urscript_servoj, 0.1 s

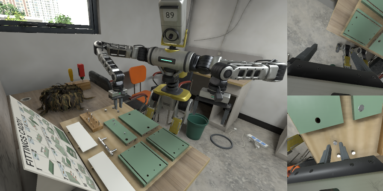R joints 101 51 -124 124 -99 65 -2, 344 -198 53, 0 0 -100, 97 -25 0, 26. L joints 129 81 -123 126 -82 91 -137, 330 330 191, 0 0 -100, 0 -100 0, 110. Torso joints 354. Base. Camera 949 366 533, -77 -47 -43, -55 83 6
servoj([1.7631, 0.8817, -2.1614, 2.1688, -1.7274, 1.1397, -0.0299]) # right
rq_move(195) # right
servoj([2.2590, 1.4090, -2.1521, 2.1932, -1.4294, 1.5914, -2.3857]) # left
rq_move(0) # left
set_torso([0.354])
set_base([0.000, 0.000, 0.0000])

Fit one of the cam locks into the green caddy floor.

servoj([1.7543, 0.8787, -2.1642, 2.1640, -1.7359, 1.1335, -0.0285]) # right
